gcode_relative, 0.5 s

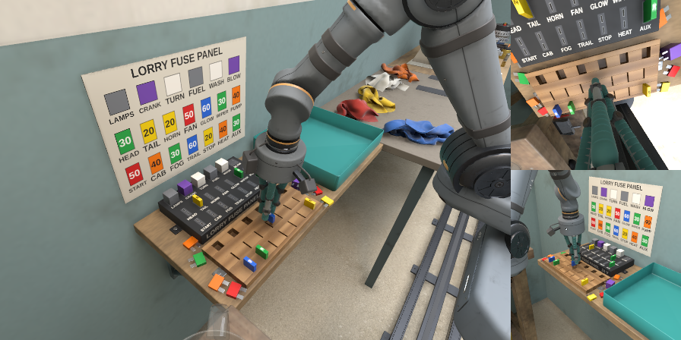R 539 134 58, 11 1 -99, 49 -87 5, 11. Base. Camera 265 519 542, 50 -62 -61, -76 -65 3

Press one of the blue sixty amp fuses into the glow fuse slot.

G91 G1 X61.4 Y-12.0 Z16.8 A0.0 B-0.1 C0.6 S6.9
